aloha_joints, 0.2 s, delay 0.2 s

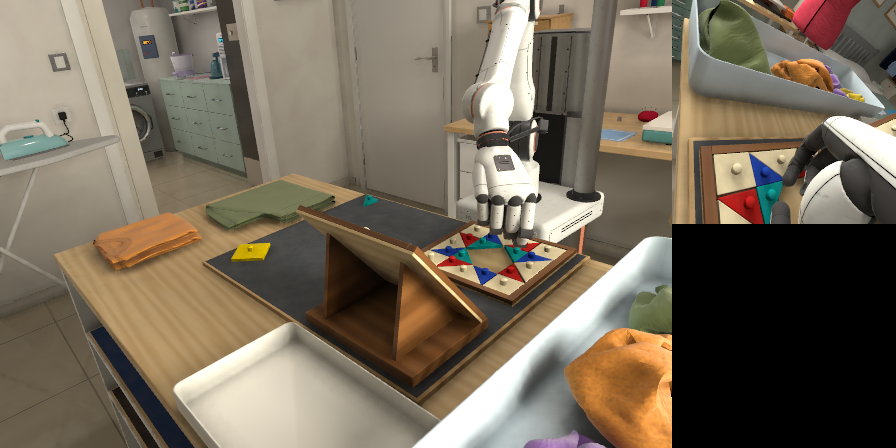R joints -24 -6 129 27 32 -61, 462 270 49, 0 0 -100, 63 77 0, 10, tips 24 44 154, 25 89 157, 9 62 99, -14 58 89, -30 56 79. Torso joints 372. Base. Camera 1251 775 510, -53 -75 -40, -79 61 -10
[-0.427, -0.111, 2.249, 0.465, 0.566, -1.072, 0.08, 0.024, 0.044, 0.154, 0.025, 0.089, 0.157, 0.009, 0.062, 0.099, -0.014, 0.058, 0.089, -0.030, 0.056, 0.079, 0.372, 0.000, 0.000, 0.000]

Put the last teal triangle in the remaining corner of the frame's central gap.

[-0.223, -0.206, 2.316, 0.508, 0.711, -1.325, 0.08, 0.024, 0.044, 0.154, 0.025, 0.089, 0.157, 0.009, 0.062, 0.105, -0.014, 0.058, 0.093, -0.030, 0.055, 0.083, 0.372, 0.000, 0.000, 0.000]
